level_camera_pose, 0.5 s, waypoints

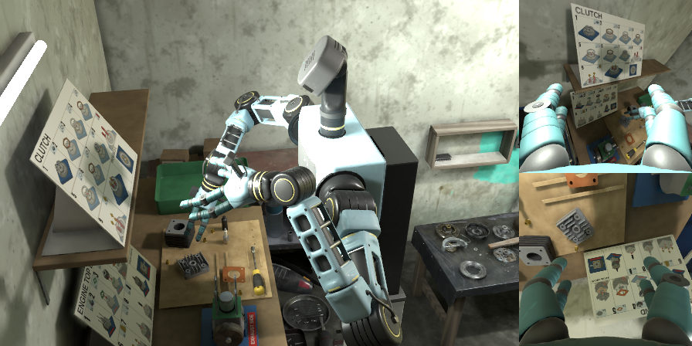R -232 1063 1326, -41 90 -15, -1 -17 -99, 103, tips 19 -60 131, 19 60 131, -19 60 131, -19 -60 131. L -136 665 955, -82 32 47, 41 -23 88, 112, tips 19 66 131, 19 -66 131, -19 -66 131, -19 66 131. Base. Camera 1305, -2 55 83, 100 3 0
R442766582459590485499483401103t500500500i500500500m500500500r500500500 L466666489418532547541477588112t500500500i500500500m500500500r500500500 B500500500

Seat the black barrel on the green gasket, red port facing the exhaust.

R421787628495600498486498401104
